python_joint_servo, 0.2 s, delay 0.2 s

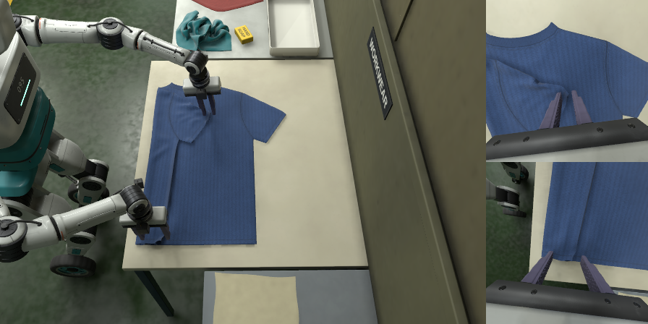R joints 99 52 -114 88 -85 71 -56, 515 -329 43, 4 0 -100, 100 1 4, 70. L joints 83 9 -91 32 86 -78 -66, 665 175 36, 10 0 -99, 99 1 10, 26. Torso joints 340. Base. Camera 794 -829 1310, 0 52 -85, 100 0 0
right.servo_j([1.721, 0.906, -1.992, 1.536, -1.486, 1.235, -0.978])
right.gripper.move(0.070)
left.servo_j([1.456, 0.165, -1.589, 0.564, 1.499, -1.365, -1.155])
left.gripper.move(0.026)
torso.move(0.340)
base.move(0.000, 0.000, 0.000)

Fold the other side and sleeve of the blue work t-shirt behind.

right.servo_j([1.744, 0.886, -1.971, 1.493, -1.451, 1.287, -1.009])
right.gripper.move(0.053)
left.servo_j([1.489, 0.147, -1.570, 0.524, 1.509, -1.427, -1.180])
